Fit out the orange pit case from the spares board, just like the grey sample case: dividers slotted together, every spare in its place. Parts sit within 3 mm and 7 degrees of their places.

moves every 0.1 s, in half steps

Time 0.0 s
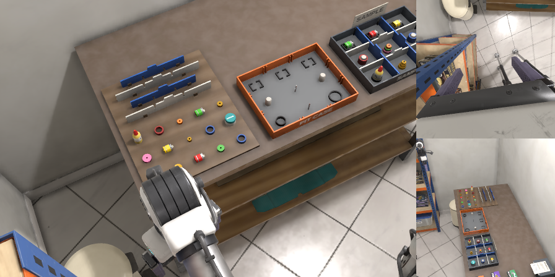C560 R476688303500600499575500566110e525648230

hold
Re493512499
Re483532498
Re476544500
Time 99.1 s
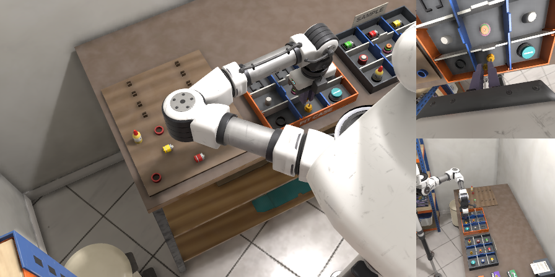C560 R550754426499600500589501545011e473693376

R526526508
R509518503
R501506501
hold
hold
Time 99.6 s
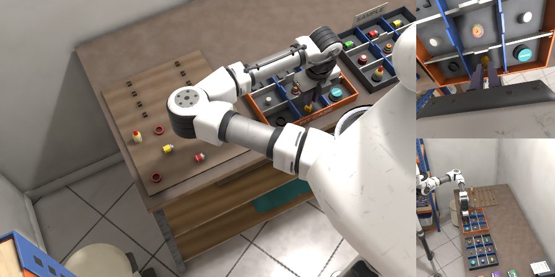C560 R552757426500600500589500545011e475696380

R499506499
R499512499
R500516500
R500518500
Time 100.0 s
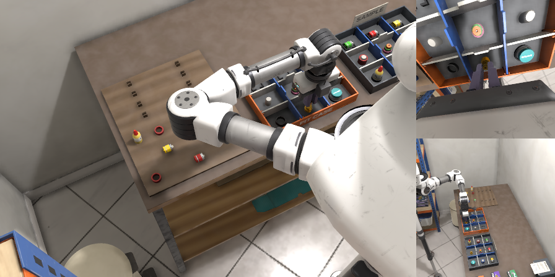C560 R551758426500600500589500545011e475697379

R500520500
R500520500
R500512500
hold
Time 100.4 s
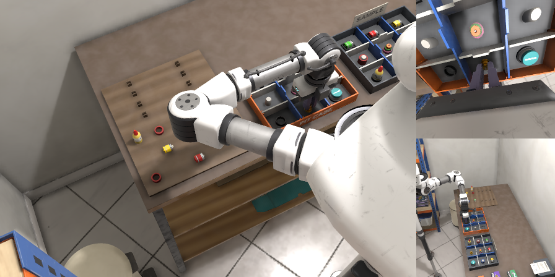C560 R552762426500600500589500545011e475699379

hold
R500502500500500500510
hold
hold
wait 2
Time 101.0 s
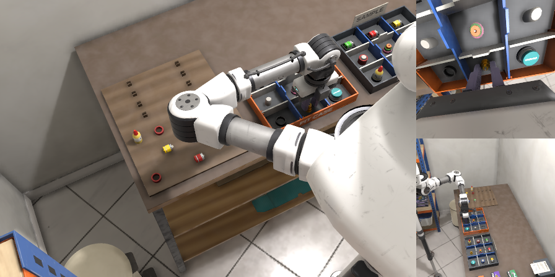C560 R552762426500600500589500545021e475699379

hold
R500494500
R500482500
R494466497
R484450494
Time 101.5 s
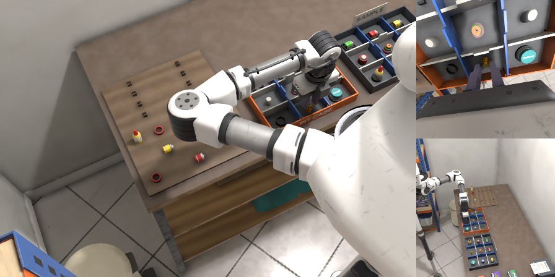C560 R551760426500600500589500545021e475697379

R464452483500500500519e479468461
R439468468e466474425
R419486458e464482398
R409496454e466486381
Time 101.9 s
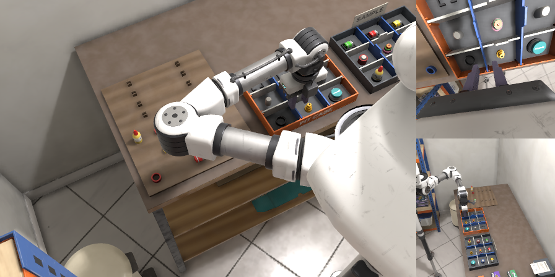C560 R542751421500600500589500545030e469692364

R405500453
R403500451
R406502451
R408506453
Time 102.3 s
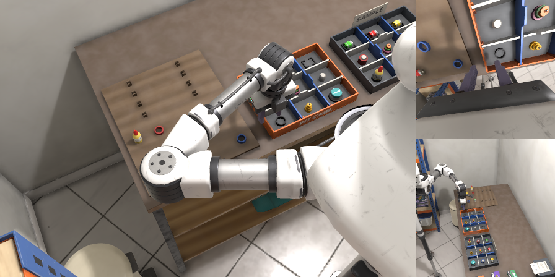C560 R519751409500600500589500545040e465690338

R416516458e509494402
R428532466e511502420
R450538475e511508450
R474536487
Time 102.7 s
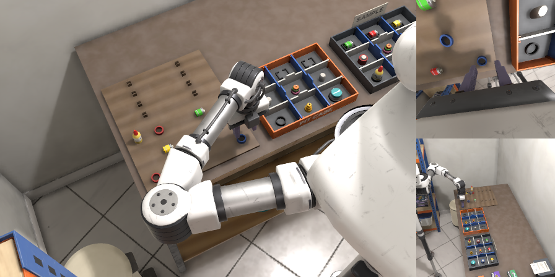C560 R504757402500600500589500545040e468691320

R490524496
R497512500
hold
hold
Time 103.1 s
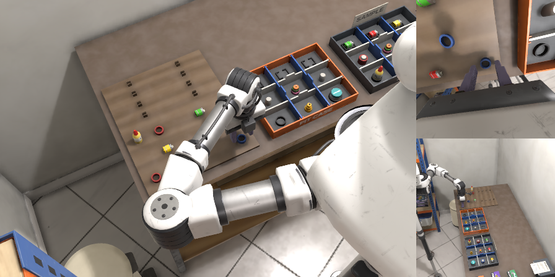C560 R503760401500600500589500545040e468693319

hold
R500508500
R501518499
R501524499
R500522500
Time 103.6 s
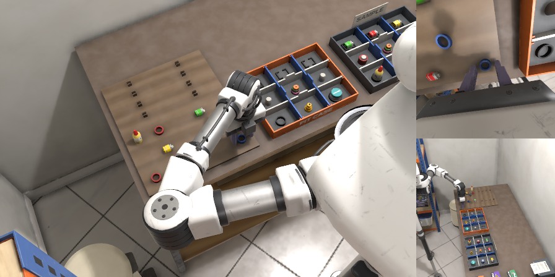C560 R503763401500600500589500545040e468694319

R500514500
hold
hold
R500500500501498501460
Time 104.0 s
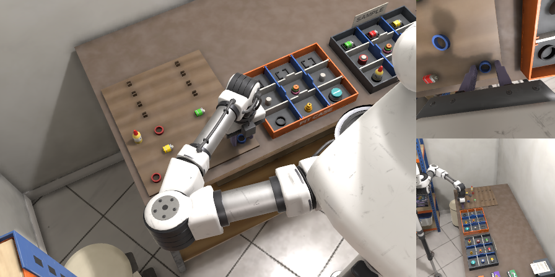C560 R503765401500600500589500545040e468695319

hold
R500500500500500500500
hold
hold
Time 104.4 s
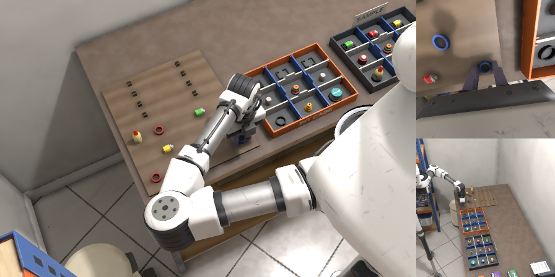C560 R503765401499600500589501545026e468695319

hold
hold
hold
R501486501
R503472503
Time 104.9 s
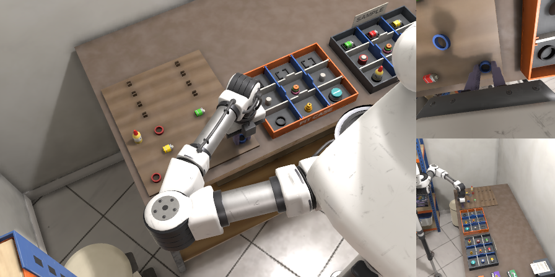C560 R503765401499600500589501546025e468695319

R512452511
R526442522e490472537
R545448536e487474567
R561462549
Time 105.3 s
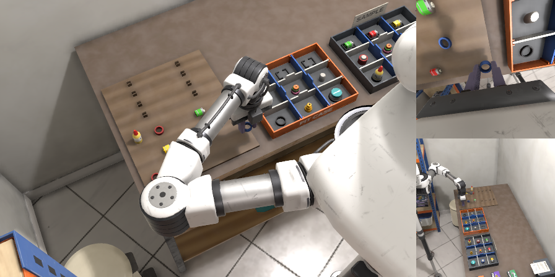C560 R509754406499600500589501546025e466690327

R573480559
R580492566
R585498570e511506630
R585500570e519502627
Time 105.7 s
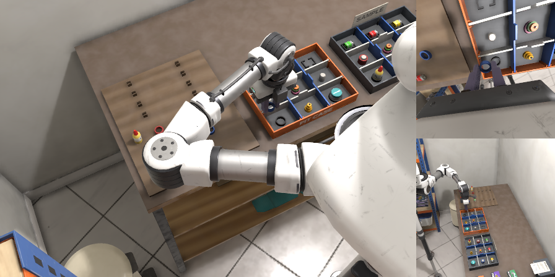C560 R525751420499600500589501546025e466691352

R585500570e527506621
R585500570e539506620
R585500570e544506612
R583500569e552506606
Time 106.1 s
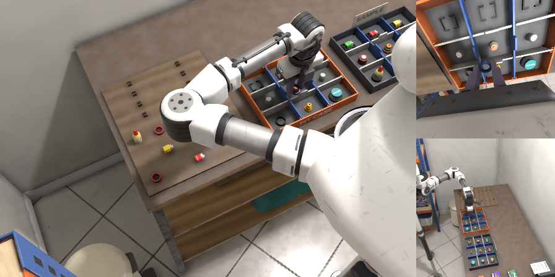C560 R543751435499600500589501546025e474692378

R582502568e555502597
R579508565e559504590
R572516558
R560524550
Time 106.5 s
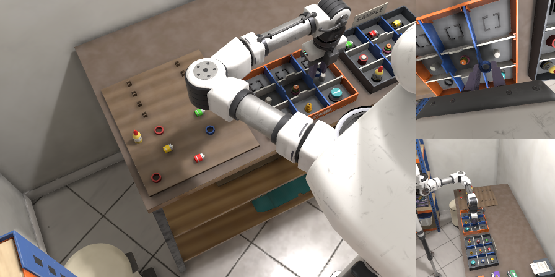C560 R559752448499600500589501545025e486693397

R535530530
R513530509
R500520500
hold
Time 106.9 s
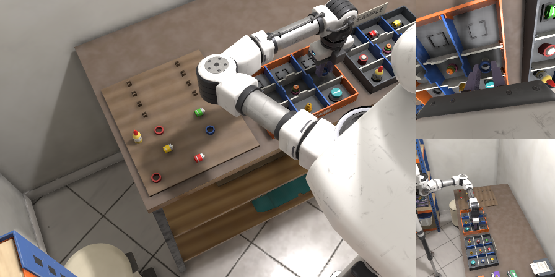C560 R564758452499600500589501546025e490696401

hold
hold
R501504499
R501510499
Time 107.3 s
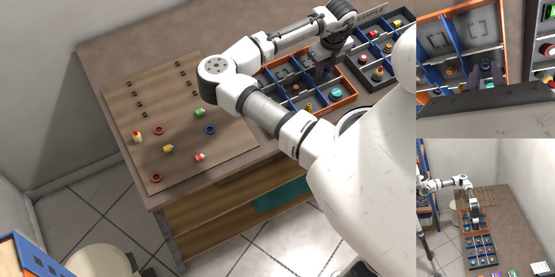C560 R564758452499600500589500546025e490697401

R501514499
R500516500
R500522500
R500526500e501508499
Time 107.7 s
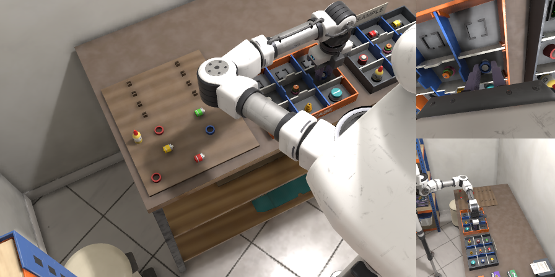C560 R564762452499600500589500545025e491699401

R499524499e503504500
R499520501
R500512500
hold
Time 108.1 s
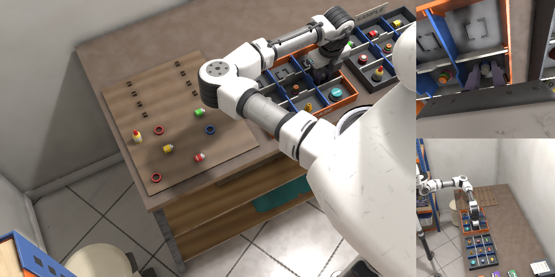C560 R564766452499600501589500545025e491700401

hold
R500502500500500500510
hold
hold
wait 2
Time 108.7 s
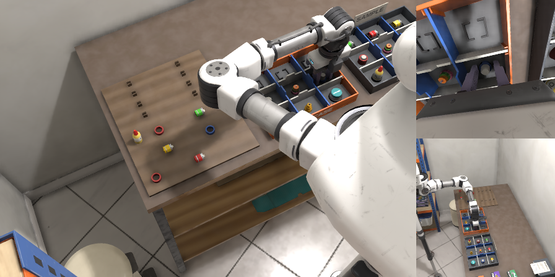C560 R564766452499600501589500545035e491700401

hold
R500492500
R500480500
R500464500
R500446500
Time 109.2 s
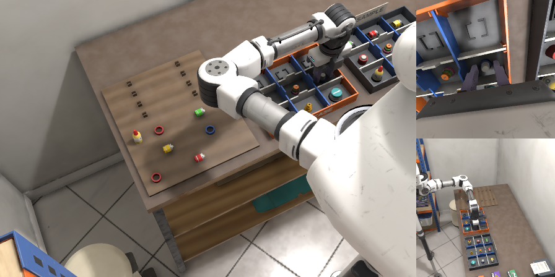C560 R564762452499600501589500545035e491698401

R487440493500500500505e486464492
R463450482
R437468468
R421482459
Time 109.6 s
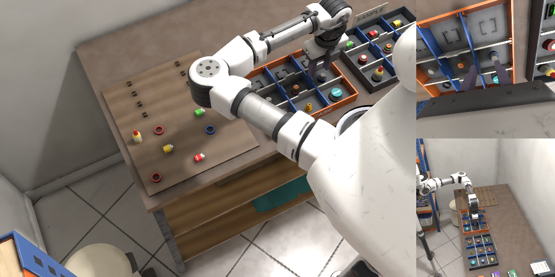C560 R557752448499600501589500546040e485693395

R412494454
R408498453e447492410
R406500451e453488407
R405500453e457494400
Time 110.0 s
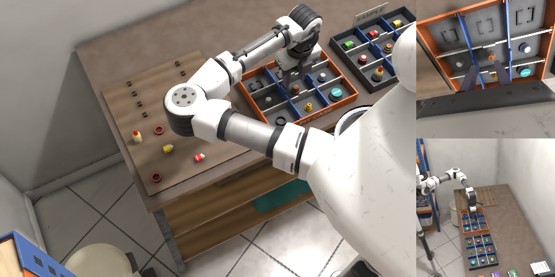C560 R538751438499600501589500545040e473691376

R403500451e463496395
R403500451e472494398
R406502451e479492402
R406500451
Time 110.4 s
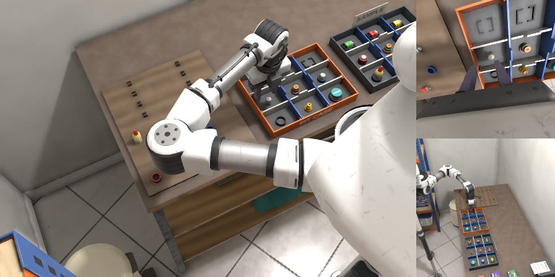C560 R518751428500600501589500545040e466691354

R405500453
R405500453
R405502453e502492412
R408506453499500501500e505490418
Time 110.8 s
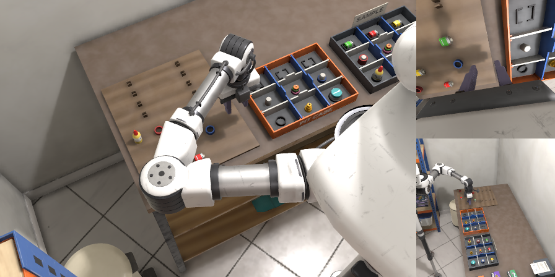C560 R500751418500600500589500545040e466690333

R416516458e507498430
R429532464e509510449
R450538475e507512466
R474536487
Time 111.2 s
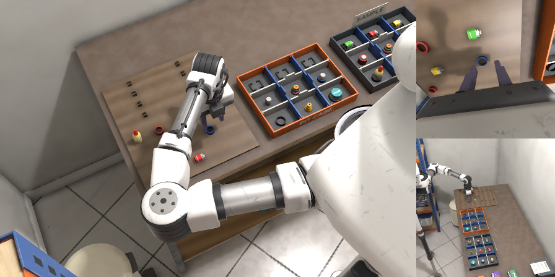C560 R483756410499600500589501545040e467691321

R491526495
hold
hold
hold
